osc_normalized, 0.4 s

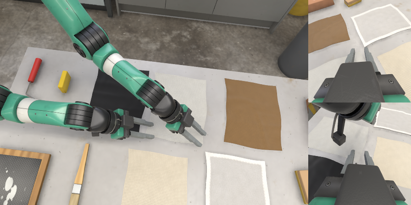R 483 156 57, 53 53 -66, 71 -70 0, 30. L 621 248 57, 71 21 -67, 28 -96 0, 30. Base. Camera 610 -6 765, -24 32 -92, 74 67 4

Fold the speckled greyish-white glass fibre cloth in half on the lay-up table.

[-0.010, -0.009, -0.219, -0.009, 0.005, 0.001, 0.24, -0.012, -0.003, -0.220, -0.014, -0.003, 0.000, 0.26, 0.000, 0.000, 0.000]
